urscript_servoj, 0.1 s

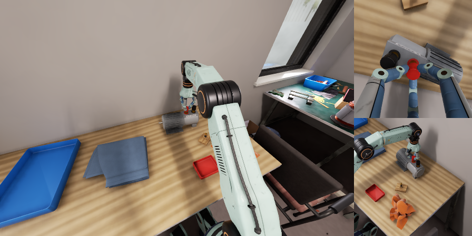R joints 25 36 52 5 82 -92, 556 -246 159, -1 0 -100, 39 92 0, 21, tips 0 -18 147, 17 8 146, -16 10 146. Torso joints 148. Base. Head -34 40. Camera 54 163 608, 64 -42 -64, -55 -83 0
servoj([0.4285, 0.6284, 0.9110, 0.0816, 1.4320, -1.5996])
rq_move(217)
set_thumb([0.000, -0.018, 0.147])
set_index([0.017, 0.008, 0.146])
set_middle([-0.016, 0.010, 0.146])
set_torso([0.148])
set_base([0.000, 0.000, 0.0000])
set_head([-0.5859, 0.6990])

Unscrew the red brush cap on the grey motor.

servoj([0.4285, 0.6223, 0.9191, 0.0859, 1.4198, -2.0716])
rq_move(244)
set_thumb([0.000, 0.003, 0.135])
set_index([-0.007, -0.007, 0.130])
set_middle([0.008, -0.004, 0.130])
set_base([0.000, 0.000, 0.0001])
